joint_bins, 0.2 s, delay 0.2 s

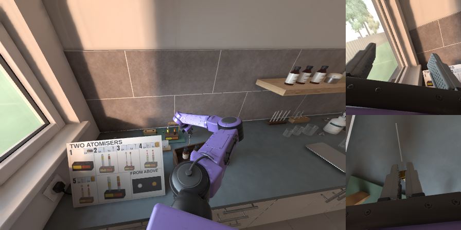R joints 82 122 77 91 37 91 81, 127 -779 42, -31 -38 -87, -76 65 -2, 13. L joints 157 91 76 138 119 24 -29, 345 142 593, 53 -82 22, -66 -56 -50, 94. Torso joints 821. Base. Head -75 33. Camera 74 -87 648, 22 -81 -54, -96 -26 0

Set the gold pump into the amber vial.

145 141 141 119 161 139 103 20 128 127 128 128 128 127 128 255 128 128 128 128 128 128
